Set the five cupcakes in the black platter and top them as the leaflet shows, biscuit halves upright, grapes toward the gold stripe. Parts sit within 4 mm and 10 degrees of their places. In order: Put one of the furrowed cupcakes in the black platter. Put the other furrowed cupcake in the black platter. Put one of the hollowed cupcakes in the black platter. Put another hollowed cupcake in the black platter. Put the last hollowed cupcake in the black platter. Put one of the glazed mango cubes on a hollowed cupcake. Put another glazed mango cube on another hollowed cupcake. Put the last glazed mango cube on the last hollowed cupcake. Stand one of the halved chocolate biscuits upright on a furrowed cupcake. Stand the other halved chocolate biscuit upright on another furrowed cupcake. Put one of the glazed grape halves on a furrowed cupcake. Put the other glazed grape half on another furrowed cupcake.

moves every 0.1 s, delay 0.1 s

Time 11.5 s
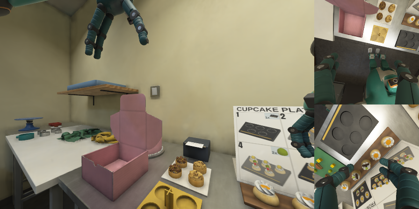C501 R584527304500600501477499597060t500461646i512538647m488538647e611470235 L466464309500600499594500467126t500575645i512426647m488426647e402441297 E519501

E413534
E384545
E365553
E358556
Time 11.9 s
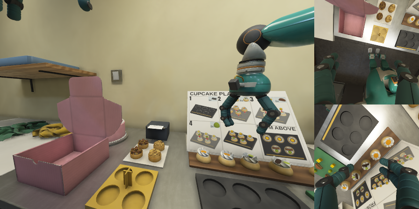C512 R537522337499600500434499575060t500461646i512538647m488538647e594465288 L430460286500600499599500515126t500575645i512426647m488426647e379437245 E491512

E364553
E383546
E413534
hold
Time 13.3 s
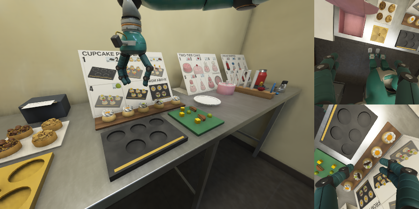C524 R479520348499600500411500545060t500461646i512538647m488538647e553462331 L409455245501600499578500563126t500575645i512426647m488426647e386432184 E461524

R529519533500533500500
R529520532500534500500
R527522531500534500500
R525525528500531499500e509507499
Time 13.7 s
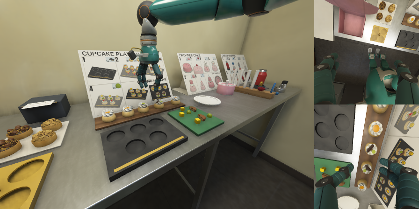C524 R493530363500600500448500585060t500461646i512538647m488538647e560466331 L409455245501600500578500563126t500575645i512426647m488426647e386432184 E461524

R520525522500525499500e505506500
R514521515500518500500
R507513507500509500500
hold
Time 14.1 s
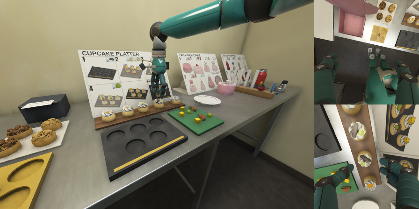C524 R500538370500600499473501596060t500461645i512538647m488538647e561468331 L409455245501600499578500563126t500575645i512426647m488426647e386431184 E461524

R500500500501500500500
hold
hold
hold
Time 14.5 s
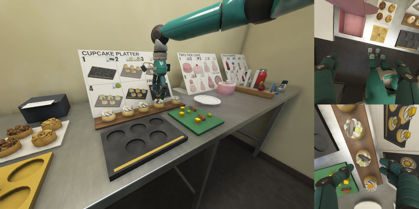C524 R500539370500600500473500596060t500461645i512538647m488538647e561468331 L409455245501600499578500563126t500575645i512426647m488426647e386431184 E461524

R499504496500501500500t500503500i500498500m500498500
R499508492499502500500t500509498i500493499m500493499
R499514492499502500500t500504500i500497500m500497500
R499517495t500499500i500499500m500499500
R500518498i500502501m500502501
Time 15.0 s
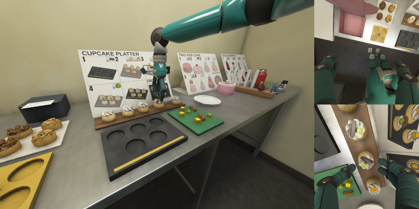C524 R499544367500600499476501597051t500466645i512534646m488534646e562470331 L409455245501600499578500563126t500575645i512426647m488426647e386431184 E461524

R500516500
R500513500i500501500m500501500
R500509499
hold
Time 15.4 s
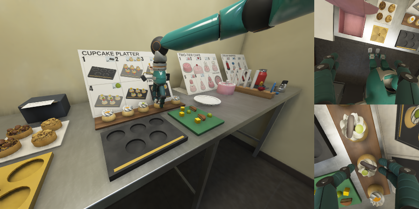C524 R499549367500600499476501597055t500464645i512535647m488535647e561473331 L409455245501600499578500563126t500575645i512426647m488426647e386431184 E461524

hold
hold
Rt500508500i500492500m500492500
Rt500512500i500488500m500488500
Rt500512500i500488500m500488500
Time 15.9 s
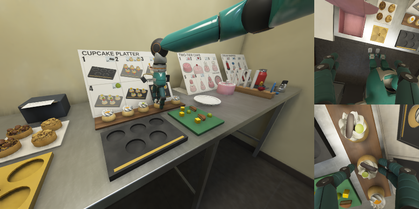C524 R499550367500600499476501597048t500467645i512532647m488532647e561473331 L409455245501600499578500563126t500575645i512426647m488426647e386431184 E461524

Rt500502500i500498500m500498500
Rt500505498i500497498m500497498
hold
Rt500508499i500494499m500494499
Rt500507499
hold
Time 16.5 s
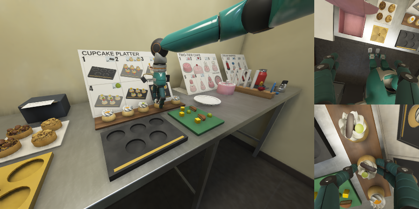C524 R499550367500600499476501597039t500472646i512528647m488528647e561473331 L409455245501600499578500563126t500575645i512426647m488426647e386431184 E461524

Ri500494499
hold
R500493500
R500481498500501500500
R499472489501506500500
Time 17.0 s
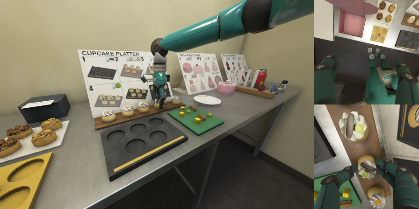C524 R499548367500600499476501597038t500472645i512527647m488527647e562471330 L409455245501600499578500563126t500575645i512426647m488426647e386431184 E461524

R499471474500512500500
R499476463500516500500
R499483459500517500500e513485497
R498490458500518500500
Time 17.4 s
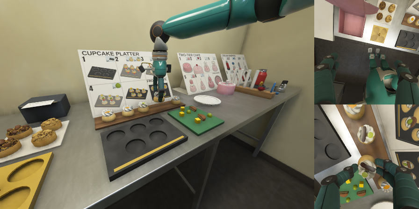C524 R498536355500600501494499600037t500472645i512527647m488527647e568465329 L409455245501600499578500563126t500575645i512426647m488426647e386431184 E461524

R498494459499518500500
R498497459499518500500
R499498459499518500500
R499500457499518500500
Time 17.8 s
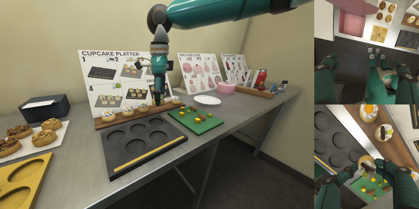C524 R497534337500600501520499598037t500473645i512526647m488526647e570463329 L409455245501600499578500563126t500575645i512426647m488426647e386431184 E461524

R498503456499518500500
R498507459499516500500
R498509466500513499500
R499507477500509499500t500507498m500495499
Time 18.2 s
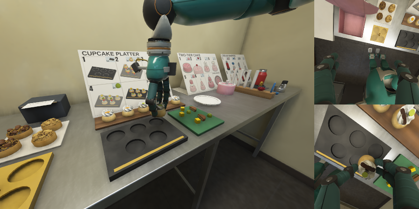C524 R496536320500600501544499590037t500473645i512526647m488526647e568465329 L409455245501600499578500563126t500575645i512426647m488426647e386431184 E461524

R500503490499504500500
R500501498
hold
hold
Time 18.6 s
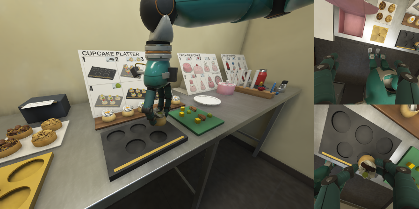C524 R496537315500600500549500587036t500474645i512526647m488526647e567465329 L409455245501600499578500563126t500575645i512426647m488426647e386431184 E461524

hold
R500505497
R500510493500499500500
R500516493e496505501
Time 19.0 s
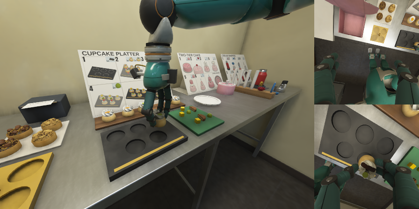C524 R496540314500600500548500588036t500474645i512526647m488526647e567467330 L409455245501600499578500563126t500575645i512426647m488426647e386431184 E461524

R500519496
R500519499
R500517499
R500513499
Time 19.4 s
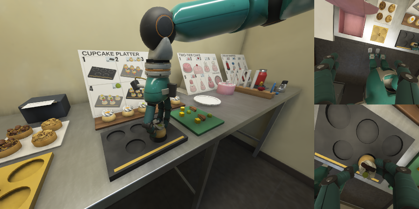C524 R496548313500600500548500588035t500474645i512526647m488526647e566470330 L409455245501600499578500563126t500575645i512426647m488426647e386431184 E461524

R500509500
R500505500
hold
hold
R500501500t500504499m500496499
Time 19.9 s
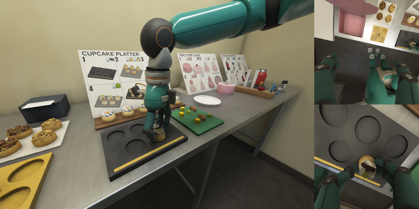C524 R496550313500600501548499588035t500474645i512526646m488526646e565471330 L409455245501600499578500563126t500575645i512426647m488426647e386431184 E461524

R500500500t500501500i500499500m500499500
Rt500499500i500501500m500501500
Rt500498500i500503500m500502500
Rt500497500i500504500m500504500
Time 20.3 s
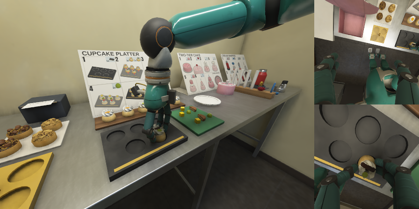C524 R496550313500600500548500588038t500472645i512527646m488527646e565471330 L409455245501600499578500563126t500575645i512426647m488426647e386431184 E461524

Rt500496500i500505500m500505500
Rt500494500i500508500m500508500
Rt500495500i500506500m500508500
Ri500503500
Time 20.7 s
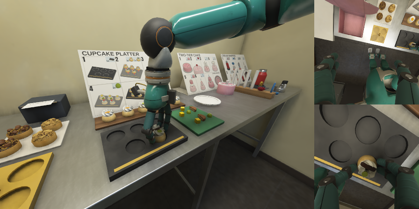C524 R496550313500600500548500588051t500466645i512534646m488534646e565471330 L409455245501600499578500563126t500575645i512426647m488426647e386431184 E461524

Rt500498500m500503500
Rm500500501
Rm500499500
R500498500t500496500i500504500m500502500
R500487500
R499474503i500503500
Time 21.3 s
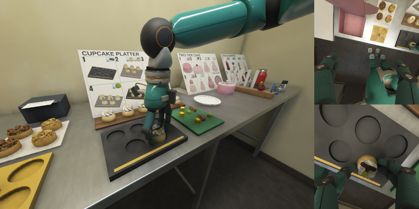C524 R496549313500600500548500588057t500463645i512536646m488537647e566470330 L409455245501600499578500563126t500575645i512426647m488426647e386431184 E461524

R495468513
R491470526500501500500
R486479539500502500500
R483488547500502500500
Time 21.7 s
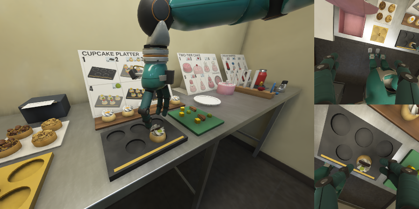C524 R492536323500600500549500587060t500461645i512538646m488538646e566465330 L409455245501600499578500563126t500575645i512426647m488426647e386431184 E461524

R482495550500502500500e484499502
R482499550500502500500e480501502
R482502550500502500500
R483507547500502500500
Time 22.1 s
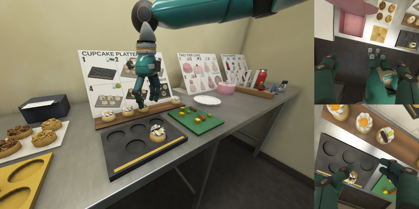C524 R486535342500600499552501586060t500461645i512538646m488538646e557466331 L409455245501600499578500563126t500575645i512426647m488426647e386432184 E461524

R486509539501502500500
R490510529
R495507516
hold
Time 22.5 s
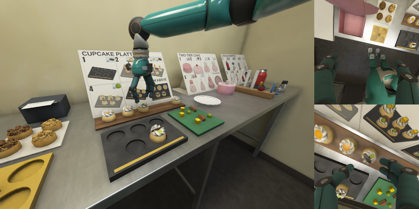C524 R481538357500600499553501585060t500461645i512538646m488538646e549470331 L409455245501600499578500563126t500575645i512426647m488426647e386432184 E461524

hold
hold
hold
R499506500t500502500i500499500m500498500
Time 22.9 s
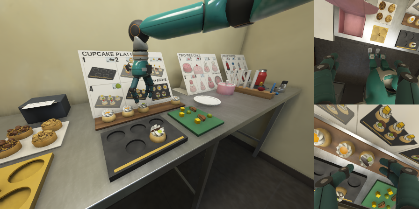C524 R481538358500600500553500585060t500461645i512538646m488538646e549470331 L409455245501600499578500563126t500575645i512426647m488426647e386432184 E461524

R499512500500501501500t500506500i500496500m500496500
R500516500t500502500i500499500m500499500
R500517500t500505500i500496500m500496500
R500518500t500499500i500499500m500499500
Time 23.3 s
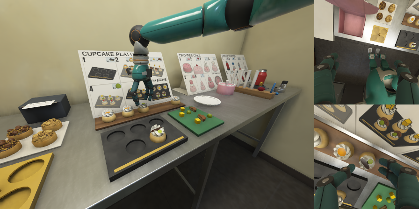C524 R481543358499600500554501584054t500465645i512536646m488536646e549473331 L409455245501600499578500563126t500575645i512426647m488426647e386432184 E461524

R499516500m500500501
R499512500i500501500m500501500
R500509500
hold
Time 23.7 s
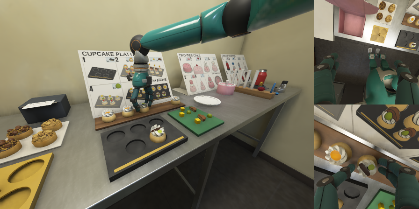C524 R480550358499600500554501584054t500464645i512535646m488535647e548476331 L409455245501600499578500563126t500575645i512426647m488426647e386432184 E461524

hold
hold
hold
Rt500504500i500496500m500496500
Rt500512500i500488500m500488500
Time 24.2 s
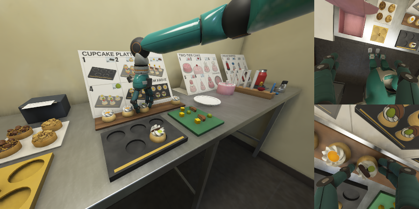C524 R481550358499600500554501584053t500465645i512535646m488535647e548476331 L409455245501600499578500563126t500575645i512426647m488426647e386432184 E461524

Rm500488500
Rt500501500i500499500m500498500
Rt500503499i500499499m500498499
Rt500505498i500497499m500497499
Rt500507498i500495499m500495499
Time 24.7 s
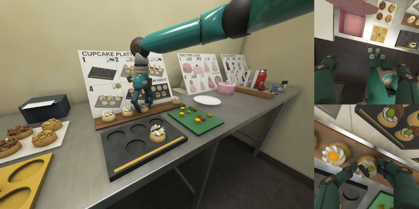C524 R481550358499600500554500584042t500470645i512529646m488529647e548476331 L409455245501600499578500563126t500575645i512426647m488426647e386432184 E461524

hold
Rm500495499
Rm500495499
hold
R500498500
R500488499500498500500e501490501
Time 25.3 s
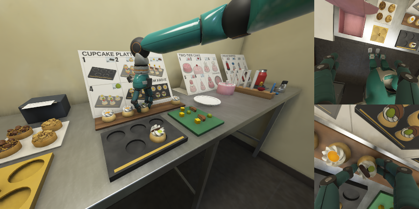C524 R481550358499600500554501584039t500472645i512528646m488528647e548476331 L409455245501600499578500563126t500575645i512426647m488426647e386432184 E461524

R500477497500492500500
R500477491501480500500
R501484484501469500500
R501489481500463500500
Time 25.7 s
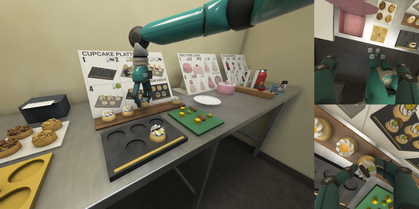C524 R481542354499600501529499596039t500472645i512528646m488528647e551471331 L409455245501600499578500563126t500575645i512426647m488426647e386432184 E461524

R500491481500462500500
R500493481500462500500
R500494481500462499500e503494500
R501496481500462499500e502494500
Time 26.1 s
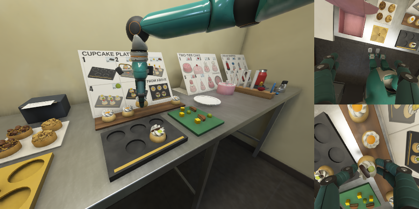C524 R481538346499600501473499596038t500472645i512528646m488528647e553469331 L409455245501600499578500563126t500575645i512426647m488426647e386432184 E461524

R501496481500462500500e503496500
R501497482500462500500e503498500
R500498482500463500500e502498500
R500498482500463500500
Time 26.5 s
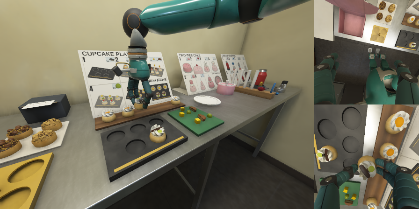C524 R481537337499600501421499561038t500472645i512527646m488527647e554467331 L409455245501600499578500563126t500575645i512426647m488426647e386432184 E461524

R500498483499462500500
R500499483499462500500
R500500482500462500500
R501500482500462500500
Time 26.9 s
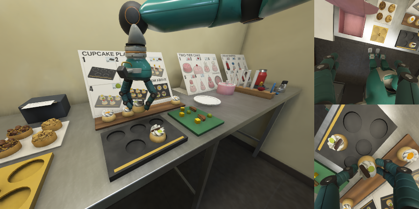C524 R481537330499600500401499515038t500473645i512527646m488527647e555468331 L409455245501600499578500563126t500575645i512426647m488426647e386432184 E461524

R501500482500462500500e499497500
R501500482500463500500
R500500482500463500500i500496499m500495499
R500500482500462500500
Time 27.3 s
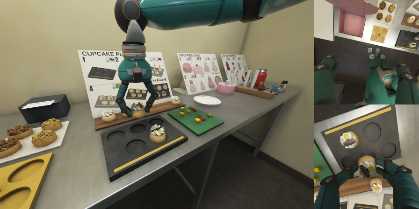C524 R481537321500600500411500454037t500473645i512527646m488527646e554467331 L409455245501600499578500563126t500575645i512426647m488426647e386432184 E461524

R500501482500462500500
R500502481500462500500m500496499
R501502480500462500500t500505499e495499500
R501503480500462500500e495499500
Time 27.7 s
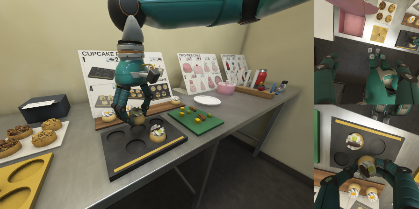C524 R481537314500600500444500417037t500473645i512527646m488527646e552468331 L409455245501600499578500563126t500575645i512426647m488426647e386432184 E461524

R500504479500463500500e494501500
R500506479500463500500e493503500
R501507480500466500500
R501505487500479500500
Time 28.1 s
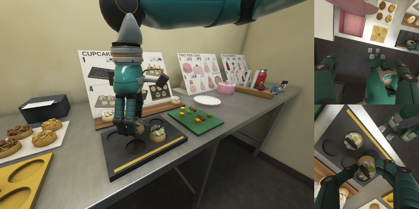C524 R481540305500600500496500400037t500473645i512527646m488527646e549469331 L409455245501600499578500563126t500575645i512426647m488426647e386432184 E461524

hold
R500500500499499500500
hold
R500500500500500500500
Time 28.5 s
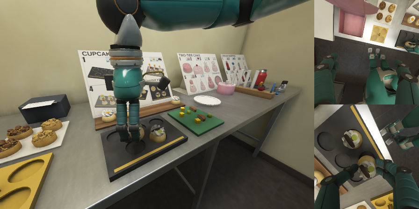C524 R481540304500600499502499400037t500473645i512527646m488527646e549469331 L409455245501600499578500563126t500575645i512426647m488426647e386432184 E461524

hold
hold
R500506500
R501513500501499500500
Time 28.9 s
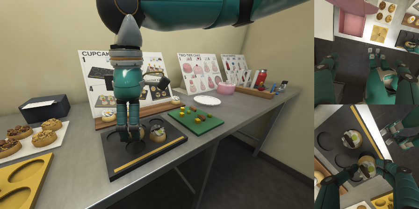C524 R481541304500600500502500400037t500473645i512527646m488527646e549470331 L409455245501600499578500563126t500575645i512426647m488426647e386432184 E461524

R501518500
R500519500
R500516500
R500511500
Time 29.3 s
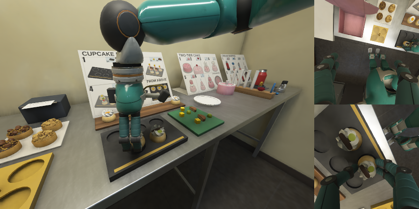C524 R481549304500600500503500400037t500473645i512527646m488527646e548474331 L409455245501600499578500563126t500575645i512426647m488426647e386432184 E461524

R500506500
hold
hold
Rt500503500
R500499500t500501500i500499500m500499500
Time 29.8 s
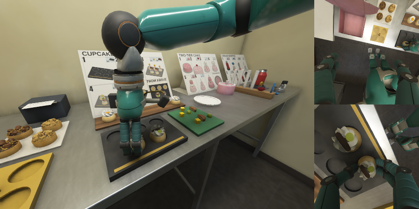C524 R481550304500600500503500400037t500473645i512527646m488527646e548475331 L409455245501600499578500563126t500575645i512426647m488426647e386432184 E461524

Rt500499500i500501500m500501500
Rt500498500i500503500m500503500
Rt500497500i500504500m500504500
Rt500496500i500505500m500505500
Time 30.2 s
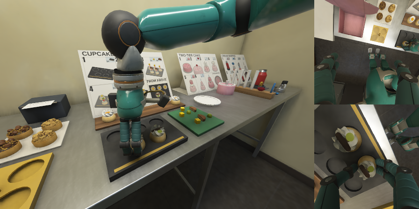C524 R481550304500600500503500400042t500471645i512529646m488529646e548475331 L409455245501600499578500563126t500575645i512426647m488426647e386432184 E461524

Rt500495500i500505500m500505500
Rt500496500m500504500
Rt500497500
hold
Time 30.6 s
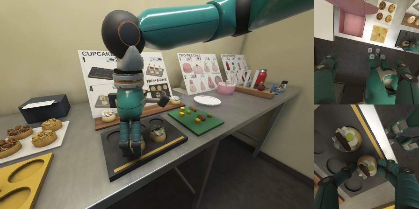C524 R481550304500600500503500400052t500465645i512534646m488534646e548475331 L409455245501600499578500563126t500575645i512426647m488426647e386432184 E461524

hold
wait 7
R500486500t500496500i500504500m500504500
R498472502
R490467511500504500500
